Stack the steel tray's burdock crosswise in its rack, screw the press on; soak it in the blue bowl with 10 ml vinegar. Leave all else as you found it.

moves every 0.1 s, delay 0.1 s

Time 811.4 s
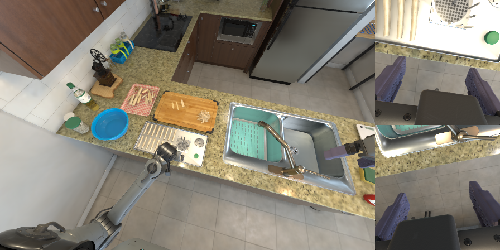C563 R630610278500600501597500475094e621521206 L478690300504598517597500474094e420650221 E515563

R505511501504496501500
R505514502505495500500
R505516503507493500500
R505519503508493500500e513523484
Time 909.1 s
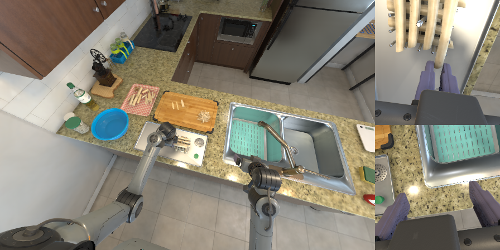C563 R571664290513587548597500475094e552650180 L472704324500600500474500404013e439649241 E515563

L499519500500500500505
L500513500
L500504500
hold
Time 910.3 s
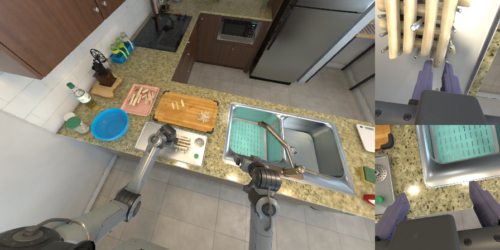C563 R571664290513587548597500475094e552650180 L472710324500600500473500404018e437649242 E515563

hold
hold
L497476502500498500500
L497455504500493500500
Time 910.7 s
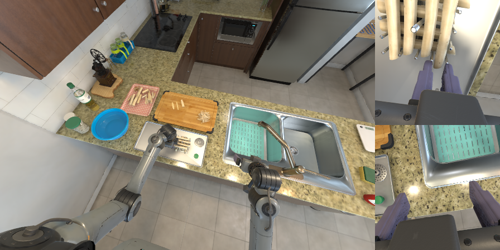C563 R571664290513587548597500475094e552650180 L472709323500600500474500404018e437649242 E515563

L518465506500475500500
L536485507499460500500
L528495504500471500500
hold
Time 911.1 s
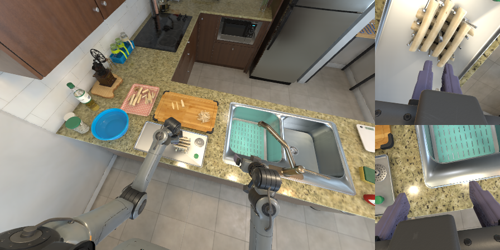C563 R571664290513587548597500474094e552650180 L481696326500600500513500401018e442648244 E515563

L500500500500499500500e506499502
Le509498503
L512502502500490500522
L534507504499470500500
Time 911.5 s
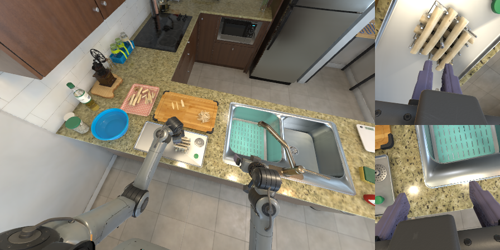C563 R571664290513587548597500475094e552650180 L482696327500600500519500402018e444647246 E515563

L552511508500455500500
L558515510500451500500
L557518509500452500500
L558518509501452500500
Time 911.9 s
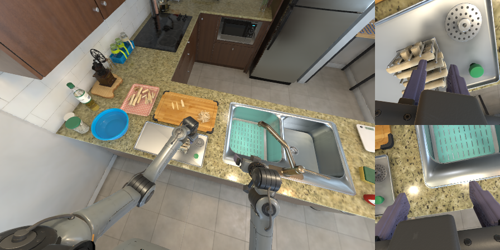C563 R571664290513587548597500474094e552650180 L504702330500600499575500434040e450643255 E515563

L546514507501462500500
L523507503501481499500
hold
hold
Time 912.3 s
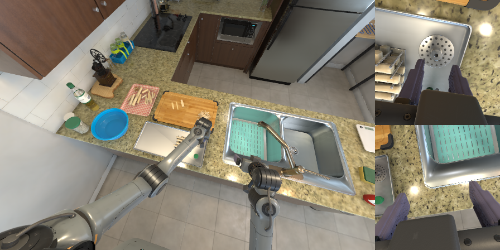C563 R571664290513587548597500475094e552650180 L520707332500600500596500473040e464634263 E515563

hold
L500512501
L499525501
L499530500
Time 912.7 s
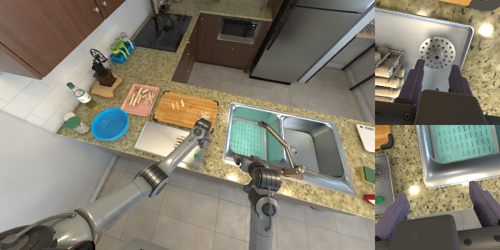C563 R571664290513587548597500474094e552650180 L519711333500600500596500473040e464634263 E515563

L500528500
L500519500500500500500
L500510500
L500505500
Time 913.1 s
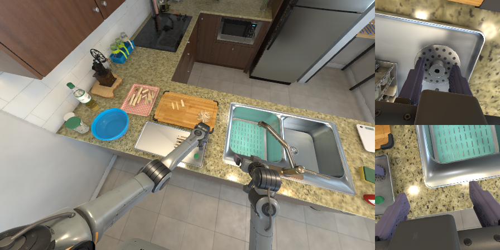C563 R571664290513587548597500474094e552650180 L519721333500600500596500473040e467630267 E515563

hold
hold
L500499500500500500479
hold
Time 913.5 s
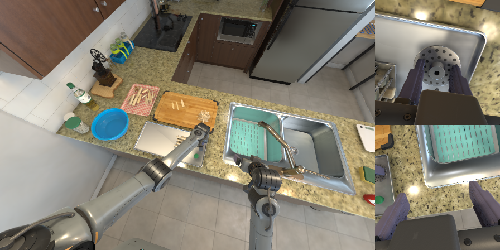C563 R571664290513587548597500475094e552650180 L519721332500600500596500473040e468629268 E515563

hold
hold
hold
hold
hold
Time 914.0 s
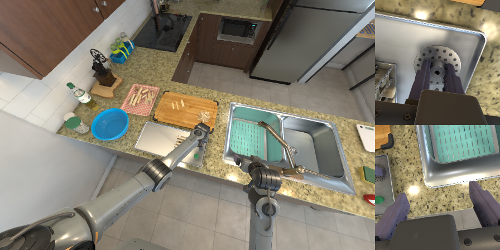C563 R571664290513587548597500475094e552650180 L519721332500600500596500473023e468629268 E515563

hold
L500477501
L499454500
L490448498
L479453496
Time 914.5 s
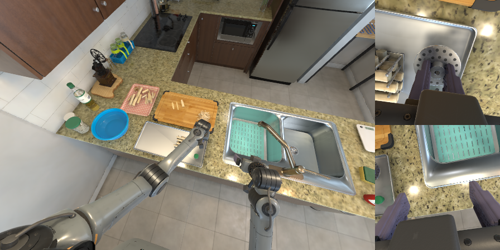C563 R571664290513587548597500475094e552650180 L519708332500600500596500473023e465633264 E515563

L463468493
L450484490
L443496489
L446500490
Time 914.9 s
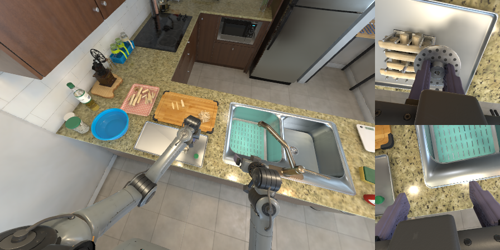C563 R571664290513587548597500475094e552650180 L501697329500600500596500473023e452642255 E515563

L466501494
L488501498
hold
hold
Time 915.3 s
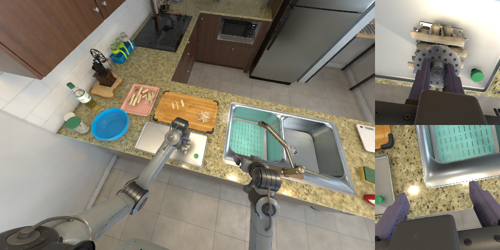C563 R571664290513587548597500474094e552650180 L489697327500600500596500473023e443647248 E515563

hold
L501501501
L501503501
L501504501
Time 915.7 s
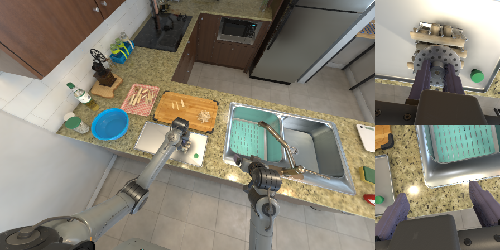C563 R571664290513587548597500475094e552650180 L489697327500600500596500473023e444646249 E515563

L501505500
L500505500
L500505500
L500505500
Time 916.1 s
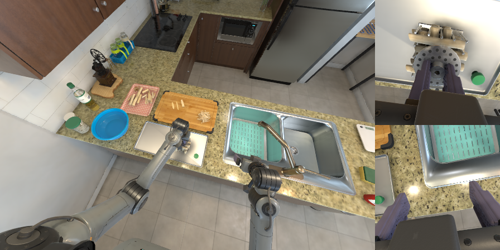C563 R571664290513587548597500475094e552650180 L489700327500600500596500473023e444646249 E515563

L500504500
L500505500
L500505500
L500504500
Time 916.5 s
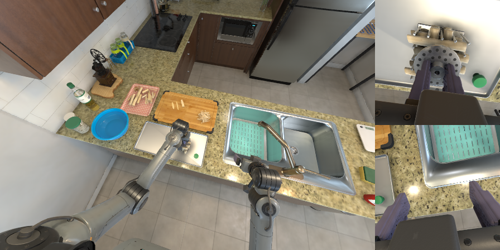C563 R571664290513587548597500475094e552650180 L489702327500600500596500473023e444646249 E515563

L500505500
L500505500
L500505500
L500505500
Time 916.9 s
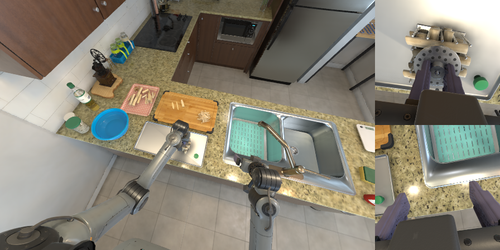C563 R571664290513587548597500475094e552650180 L489704327500600500596500473023e444646249 E515563

L500504500
L500502500
L500501500
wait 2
L500501500500500500513
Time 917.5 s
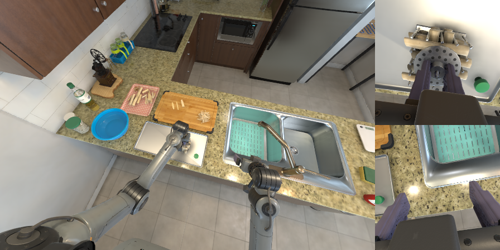C563 R571664290513587548597500475094e552650180 L489706327500600500596500473023e444646249 E515563

hold
hold
hold
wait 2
L504492497500500500510
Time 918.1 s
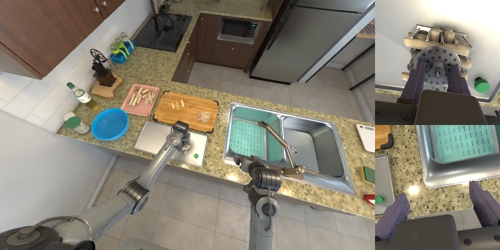C563 R571664290513587548597500475094e552650180 L489706327500600500596500473036e444646249 E515563

L512477490
L523475480
L535490469
L542509462
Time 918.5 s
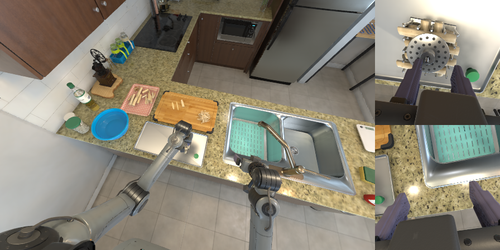C563 R571664290513587548597500475094e552650180 L495699323500600500596500473046e444647247 E515563

L542523463
L532524472
L515513486
L503503497
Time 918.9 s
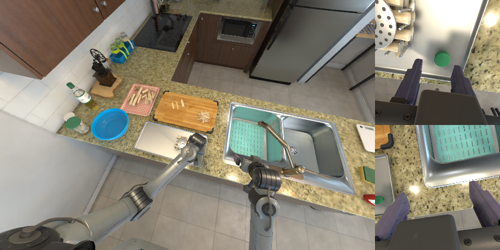C563 R571664290513587548597500474094e552650180 L512706308500600500596500473046e448647243 E515563

hold
hold
L500520500500499500500
L500538499
